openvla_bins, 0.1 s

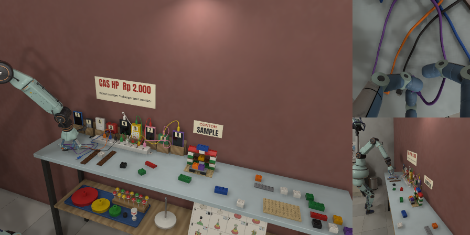R -625 179 1546, -2 76 65, -3 64 -76, 25, tips 0 10 126, 22 13 132, -23 13 133. Base. Camera 829, 4 -92 -39

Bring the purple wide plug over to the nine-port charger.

124 128 127 128 128 128 46 128 128 128 128 128 128 128 128 128 128 128 128
